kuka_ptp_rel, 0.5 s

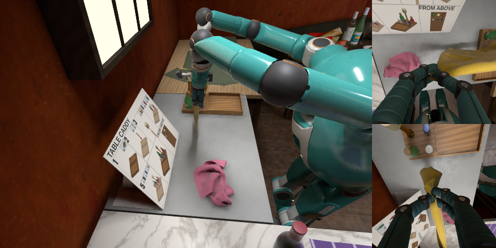R joints 95 65 -54 83 100 -102 -134, 534 -245 282, 2 15 -99, -100 7 -1, 0, tips 0 -7 147, 12 4 148, -12 6 147. L joints 120 44 -86 78 -66 82 -37, 532 28 282, 5 -14 -99, -9 -99 13, 0, tips 0 5 145, 12 -1 147, -12 -4 148. Torso joints 463. Base. Camera 484 719 711, 11 -78 -61, -99 -11 -4

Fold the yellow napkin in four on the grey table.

R: PTP_REL {A1 -9.53, A2 6.45, A3 -1.45, A4 19.73, A5 -1.34, A6 9.74, A7 9.37}
L: PTP_REL {A1 -1.69, A2 3.20, A3 -3.52, A4 17.52, A5 -4.70, A6 -7.90, A7 6.75}
